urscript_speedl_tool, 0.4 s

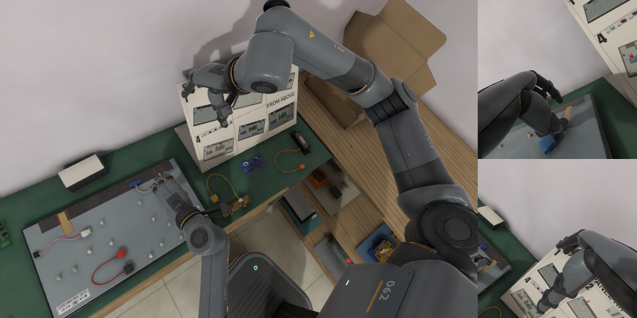R 6 457 352, 0 100 0, -74 0 68, 96, tips 17 -13 122, 29 106 124, 6 107 125, -18 107 121. L -87 689 237, -34 80 50, 60 59 -53, 17, tips 17 -23 124, 25 -68 125, 6 -44 75, -13 -40 67. Base. Camera 733, 16 89 43, 98 -18 0

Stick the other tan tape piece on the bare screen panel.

speedl(in_tool([0.000, 0.000, 0.000, 0.00, 0.00, 0.00]), a=5) # right
rq_move(0) # right
set_thumb([0.000, 0.000, 0.000]) # right
set_index([0.000, 0.000, 0.000]) # right
set_middle([0.000, 0.000, 0.000]) # right
set_ring([0.000, 0.000, 0.000]) # right
speedl(in_tool([0.001, -0.003, 0.003, 0.00, 0.00, 0.00]), a=5) # left
rq_move(208) # left
set_thumb([0.000, -0.002, 0.001]) # left
set_index([0.000, 0.000, 0.000]) # left
set_middle([0.000, 0.000, 0.000]) # left
set_ring([0.000, 0.000, 0.000]) # left
set_base([0.000, 0.000, 0.000])
